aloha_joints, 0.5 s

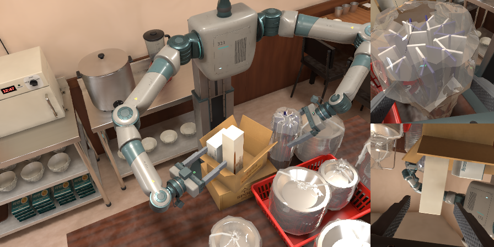R joints 77 55 -96 62 -4 101 -109, 573 -320 402, -34 94 -2, -94 -34 1, 88. L joints 88 47 -116 108 136 -44 94, 474 96 235, -31 -69 -66, -91 40 0, 128. Torso joints 867. Camera 1239 -609 1272, -70 21 -69, 38 92 -11
[1.540, 0.813, -2.029, 1.878, 2.380, -0.764, 1.642, 1.00, 1.342, 0.960, -1.678, 1.090, -0.068, 1.763, -1.900, 0.69, 0.867]

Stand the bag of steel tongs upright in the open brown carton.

[1.525, 0.793, -2.034, 1.882, 2.366, -0.738, 1.653, 1.00, 1.365, 0.913, -1.645, 0.844, -0.069, 1.967, -1.863, 0.69, 0.867]
